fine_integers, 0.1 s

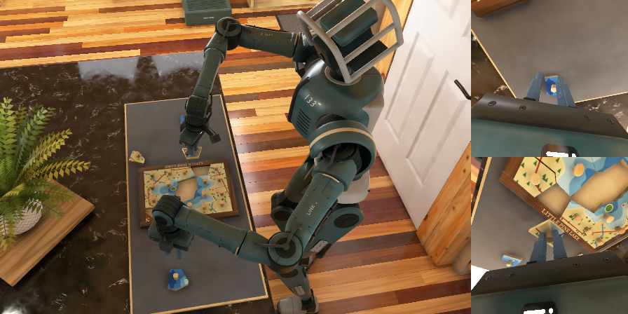R 471 -1 83, 12 -6 -99, 46 89 0, 13. L 502 382 75, 0 0 -100, -94 33 0, 27. Base. Camera 363 1033 1236, -2 -66 -75, -100 1 2
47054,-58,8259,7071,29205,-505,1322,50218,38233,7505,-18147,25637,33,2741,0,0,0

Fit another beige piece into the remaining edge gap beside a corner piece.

44870,3282,7959,6961,29223,-487,41,49857,41118,7205,-20522,23781,34,2741,-13,-23,0
